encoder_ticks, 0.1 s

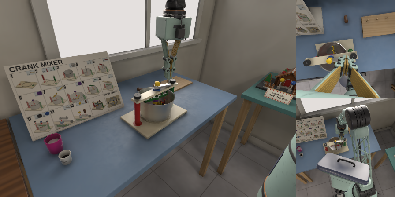R joints -21 28 124 -1 29 19, 596 219 203, 0 0 -100, 6 -100 0, 0. Torso joints 150. Base. Camera -10 607 488, 78 -37 -51, -41 -91 3
1806,2364,3455,2042,2373,2259,0,150,0,0,2048

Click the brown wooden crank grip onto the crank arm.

1806,2367,3456,2043,2368,2258,0,150,0,0,2048
